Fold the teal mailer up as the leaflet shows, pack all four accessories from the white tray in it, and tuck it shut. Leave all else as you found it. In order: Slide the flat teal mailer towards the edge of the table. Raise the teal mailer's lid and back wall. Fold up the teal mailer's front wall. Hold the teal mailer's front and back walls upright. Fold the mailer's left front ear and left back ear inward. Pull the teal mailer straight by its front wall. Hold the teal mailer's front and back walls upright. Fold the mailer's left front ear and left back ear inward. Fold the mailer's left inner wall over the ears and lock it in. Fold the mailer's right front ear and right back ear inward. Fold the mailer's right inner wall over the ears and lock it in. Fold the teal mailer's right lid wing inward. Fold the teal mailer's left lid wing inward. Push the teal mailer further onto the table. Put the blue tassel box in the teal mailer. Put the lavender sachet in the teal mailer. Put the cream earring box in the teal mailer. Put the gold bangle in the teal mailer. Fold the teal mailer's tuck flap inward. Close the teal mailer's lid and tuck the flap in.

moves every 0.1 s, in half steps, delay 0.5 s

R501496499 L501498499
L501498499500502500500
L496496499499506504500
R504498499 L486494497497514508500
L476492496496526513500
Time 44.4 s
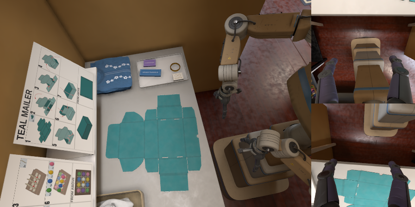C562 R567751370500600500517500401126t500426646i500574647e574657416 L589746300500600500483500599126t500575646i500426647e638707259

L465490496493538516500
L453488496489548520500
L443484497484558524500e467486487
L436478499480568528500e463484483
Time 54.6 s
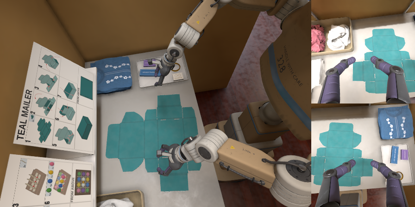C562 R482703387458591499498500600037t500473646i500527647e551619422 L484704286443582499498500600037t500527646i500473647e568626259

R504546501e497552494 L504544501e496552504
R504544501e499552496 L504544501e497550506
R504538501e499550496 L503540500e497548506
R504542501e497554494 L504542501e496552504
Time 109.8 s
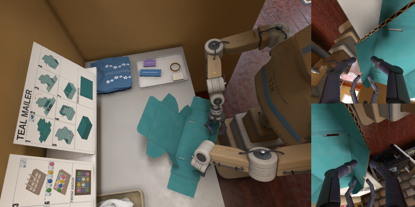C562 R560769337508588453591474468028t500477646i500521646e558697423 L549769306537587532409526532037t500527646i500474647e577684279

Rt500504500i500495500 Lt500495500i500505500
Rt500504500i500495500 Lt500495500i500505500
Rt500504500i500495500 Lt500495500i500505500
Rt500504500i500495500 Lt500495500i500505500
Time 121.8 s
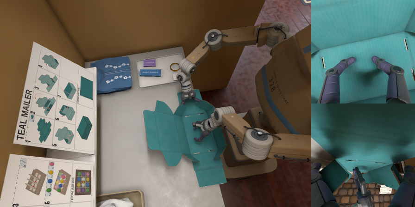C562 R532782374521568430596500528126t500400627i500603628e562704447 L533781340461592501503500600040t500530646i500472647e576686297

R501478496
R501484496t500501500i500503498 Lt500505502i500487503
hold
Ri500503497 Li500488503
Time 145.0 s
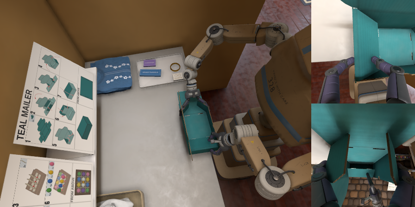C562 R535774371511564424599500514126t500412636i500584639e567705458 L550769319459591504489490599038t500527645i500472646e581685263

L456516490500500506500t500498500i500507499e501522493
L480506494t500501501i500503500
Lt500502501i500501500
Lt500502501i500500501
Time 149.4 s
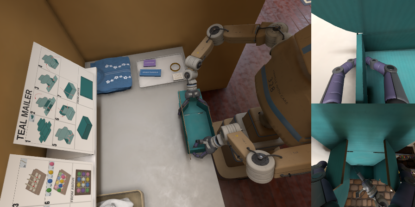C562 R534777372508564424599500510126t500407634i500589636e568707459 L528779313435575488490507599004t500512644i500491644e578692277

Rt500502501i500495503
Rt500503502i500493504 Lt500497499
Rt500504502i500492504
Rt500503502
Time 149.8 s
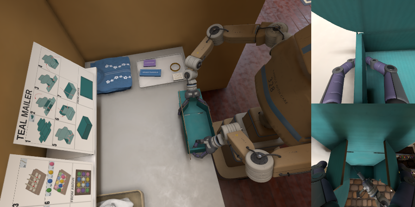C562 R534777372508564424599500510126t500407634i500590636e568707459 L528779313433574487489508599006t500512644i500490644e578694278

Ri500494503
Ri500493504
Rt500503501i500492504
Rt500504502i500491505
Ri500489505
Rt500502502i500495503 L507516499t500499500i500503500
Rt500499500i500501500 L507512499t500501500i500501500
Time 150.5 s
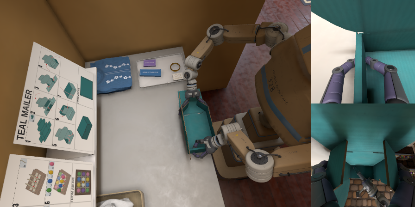C562 R534777372508564424599500510126t500410636i500586638e568707459 L528779313434574487489508599006t500512644i500490644e578694278

Rt500498499i500502499 L507504499t500502500i500498500
Rt500499499 L506494497500502514500t500504500i500496500
L506472500507502504500t500511500i500488500
L507440504516500487500t500511501i500485501
Ri500499500 L520410508516500476500t500509501i500489501
L540392511510500473500i500494501e504406484
L544406527504500476500e504394524
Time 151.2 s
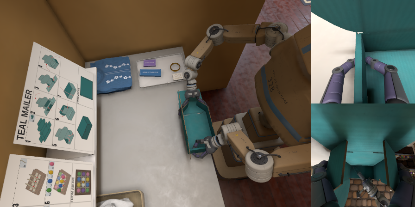C562 R534777372508564424599500510126t500410636i500588638e568707459 L528779313433573487489508599007t500513645i500489645e578694278

L534440557503500477500e501416558
L516488578501508476500
L497536585500520477500
R501496507 L484572572500526483500
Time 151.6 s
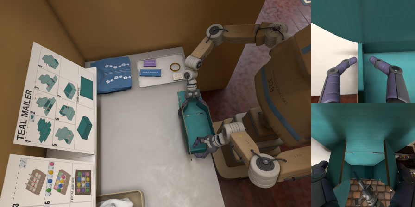C562 R534777372508564424599500510126t500409635i500588637e568707459 L531768314440580493490501599032t500525645i500476646e578685273

R500494520 L482590544501522490500
R501492530 L486590520501512496500
R500494534 L492580508
R499498535 L497558503501502501500
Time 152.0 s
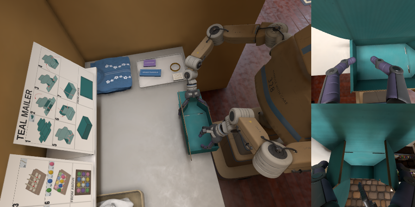C562 R534777372508564424599500510126t500409635i500587637e568707459 L537756324454589496492500600036t500526646i500474646e578669281

R499502535i500503499 L501538499
R500502528t500499500i500503498 L503522497t500501501
Ri500503498 Lt500501501
Rt500499499 Lt500497500i500506500
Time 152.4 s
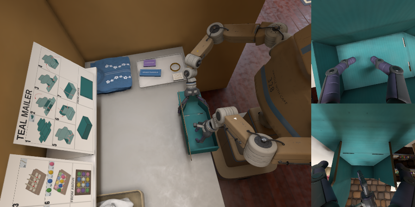C562 R534776376508564424600500510126t500409635i500587637e569706462 L534774335463593502506500600036t500527646i500474646e576681290

R500500497i500502499 Lt500493499i500513498
L504522496499500499500t500488497i500520495
R500496497t500510508i500489508 Lt500487497i500521495
R497492497500498500500t500510508 Lt500490498i500513497
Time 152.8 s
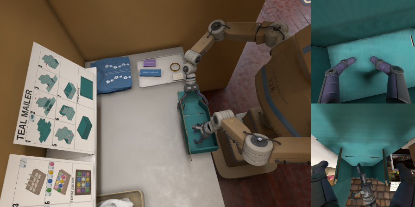C562 R533777383508564424600500510126t500409635i500589636e570705465 L533781336462592503507500600036t500526645i500473645e576687292

R497488497t500511507i500488508 Lt500508504i500485505
R499488499t500512506i500488506 Lt500510505
R503488500t500510504i500488504 Lt500511505
Rt500507503i500489503 Lt500510504i500486503
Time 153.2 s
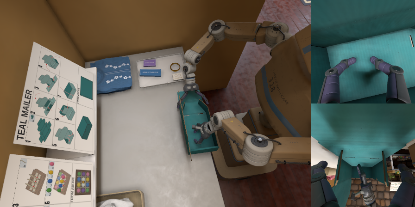C562 R533777384508564424599500510126t500408634i500591635e570705465 L533781336462592504507499600033t500525645i500475645e576687292

Rt500505501i500487501 Lt500510503i500487503
Rt500504500i500487500 L501498499500500500500t500510504i500486504
Rt500506500i500492500 Lt500511504i500485504
Rt500510500i500504500 Lt500507502i500487503
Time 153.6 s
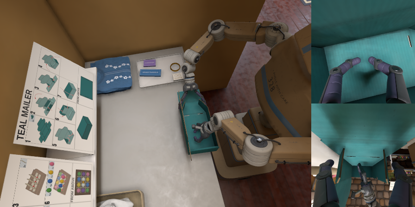C562 R532776383509564424599500511126t500421643i500579644e570704464 L533781337462592505507498600021t500522644i500485644e576687291

Rt500506501i500499501 Lt500497499
Rt500499501i500492501 Lt500496498
Rt500499501i500486501 Lt500495498
Rt500514503i500469500 Lt500497499
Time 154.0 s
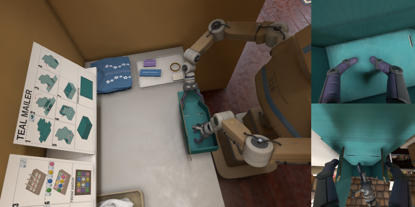C562 R533775384509564424599499511116t500431646i500563646e570704465 L533781337462592506507497600034t500527646i500477645e576687290

Ri500473500
R503496497t500510501i500482499 L504508493i500492502
R501492499t500509497i500495498 L507518487i500493502
R501488499t500506497i500498499 L507526484
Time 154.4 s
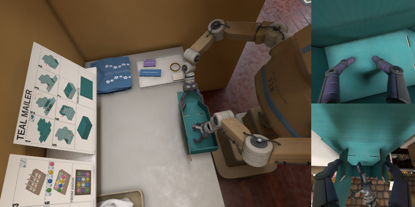C562 R532775384509564424599500511109t500437647i500563647e570704465 L532780337462592505508497600042t500531648i500473646e576687291

R501490499t500507498i500496499
R501494496t500506499i500493499 L508524489
Rt500506500i500491499 Lt500498500
R500496494t500506499i500494499 Li500490504
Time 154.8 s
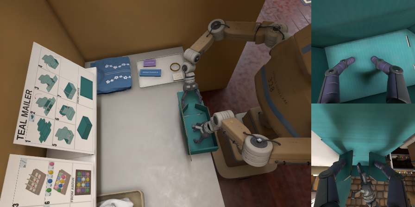C562 R532775384509564424599500511073t500447649i500537648e570704465 L532781337462592505508498600039t500528646i500472646e576687291

Lt500497500
R503498494 Li500489505
R503498494 Lt500496500
Rt500506500i500494500 Li500488505
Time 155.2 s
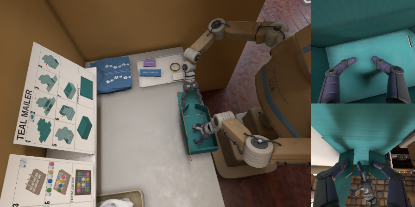C562 R533774384509564424599500511062t500454646i500533646e570703465 L532781336460592505508498600038t500529646i500475645e576687290

R501496496i500494500 Lt500495500i500487505
R501496496t500504500i500496500 Lt500494499
R501498496t500503500i500497500 Li500486505
hold
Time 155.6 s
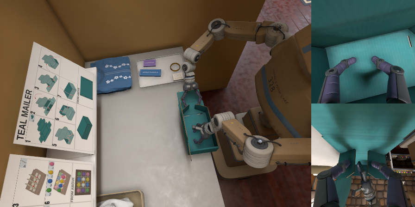C562 R532774383509564424599500511053t500459646i500528645e570703465 L532781336461592505508497600038t500529646i500475645e576687289

R503498497i500499500 Li500485505
Li500484505
R503498492t500501500 Li500483505
R504498476i500500501
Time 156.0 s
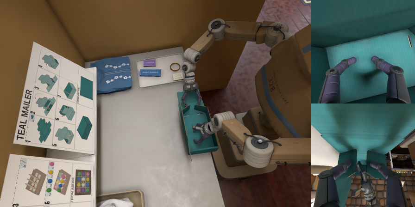C562 R533774383509564424599500511045t500463646i500525646e570703465 L532781336460592505508498600037t500529647i500475646e576687290

R507498459i500501501 Lt500499500i500482505
R509498446t500497500i500514501 Li500481505
R509496435
R509496426 Lt500500501i500480505
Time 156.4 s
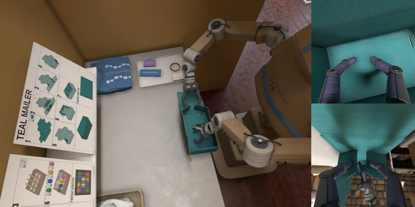C562 R533774383509564424599500511044t500464646i500524646e570704465 L532781336460592504507499600033t500525646i500476646e576687290

R510498417
R513498405 Lt500501500i500479505
R511498415 Li500479505
R509496449500500503500 Lt500502500i500478505
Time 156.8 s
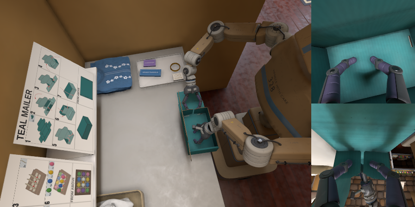C562 R534774376509564424599499511044t500465646i500525646e568705461 L532781336460592504507499600033t500525646i500476646e576687290

Lt500502500i500477505
R501498499 Li500476505
hold
Lt500502501i500475505
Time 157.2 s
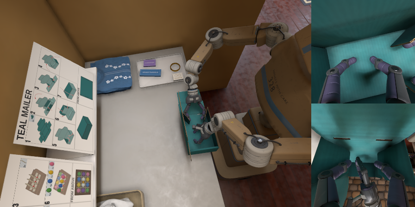C562 R535774359509564424599499511057t500462646i500536647e565708451 L532781336460592504507498600033t500525646i500476646e576687290

hold
Li500474505
R500500500 Li500474504
Lt500503500i500473504
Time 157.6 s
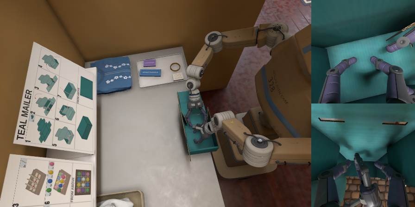C562 R536774353509564424599500511058t500462646i500537647e564708447 L532781336460592504507499600033t500526646i500476646e576687291

hold
Li500473504
Li500473504
R501498501 Lt500499500
R497496534i500501500 Li500472503
R491494576t500498500i500502500
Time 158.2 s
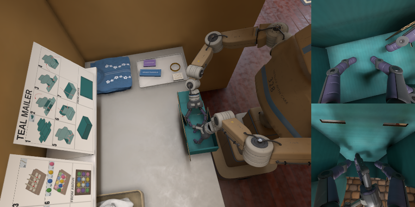C562 R536774353508564424599500511059t500462646i500537647e564709447 L532781336460592504508499600034t500526646i500476646e576687291

R489484607i500503500
R487476620t500498500 Li500472504
R489470619 Lt500500501
R491468613501498501500
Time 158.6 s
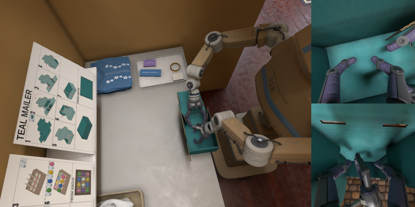C562 R536774354509564424599500512058t500462646i500537647e564709447 L532781336460592504508499600037t500528646i500475646e576687291

R514480602508490528500
R541498586516482558500
R557510562523476571500e575476583
R554512540525476565500e562482559
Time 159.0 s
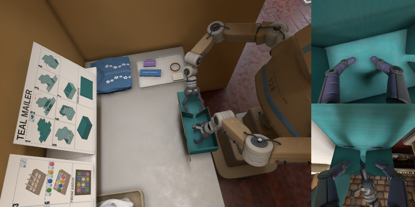C562 R533771374508564424599501511062t500460646i500539647e568705461 L532781337460592504508499600037t500527646i500474646e576687291

R551512528527478564500e557492545
R552514530527478564500e561500541 Lt500501500
R555520530532478566500e559504537 Li500473504
R555528527538478569500
